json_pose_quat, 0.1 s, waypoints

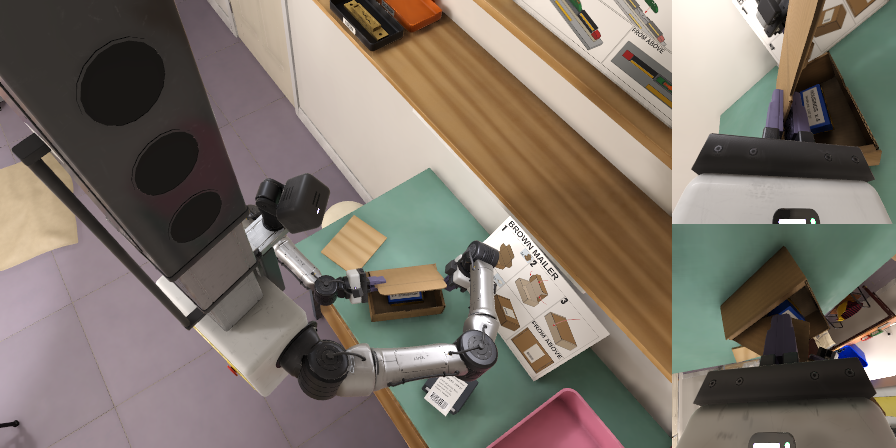R 531 -286 126, -42 20 -88, -84 -46 29, 0. L 393 -132 151, 79 -61 -8, -50 -55 -68, 7. Base. Camera -105 -428 1594, 34 33 -88, 67 -74 -2
{"right": {"position": [0.531, -0.286, 0.126], "rotation": [0.028, 0.820, -0.520, -0.239], "gripper": 0.000}, "left": {"position": [0.393, -0.132, 0.151], "rotation": [0.028, -0.561, 0.475, -0.677], "gripper": 0.007}, "base": [0.000, 0.000, 0.000]}

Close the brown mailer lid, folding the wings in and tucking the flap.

{"right": {"position": [0.528, -0.291, 0.112], "rotation": [0.028, 0.820, -0.519, -0.238]}, "left": {"position": [0.385, -0.141, 0.138], "rotation": [0.088, -0.520, 0.510, -0.680], "gripper": 0.000}, "base": [0.000, -0.001, 0.000]}
